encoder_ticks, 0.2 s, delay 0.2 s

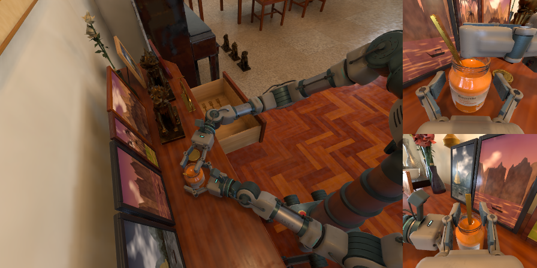R joints 35 29 -28 76 -62 44 103, 645 -133 327, 52 86 -3, 86 -52 0, 41. L joints 34 -3 -45 68 -17 -16 -142, 653 -137 249, 83 -54 -13, -54 -84 1, 96. Torso joints 455. Base. Camera 573 193 897, 2 -62 -78, -98 13 -13
2450,2381,1729,2911,1346,2543,3219,41,2432,2008,1540,2825,1852,1870,437,96,455,0,0,2048

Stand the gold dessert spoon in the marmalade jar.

2424,2444,1748,2978,1365,2547,3253,41,2391,2072,1514,2964,1872,1803,439,96,455,0,0,2048
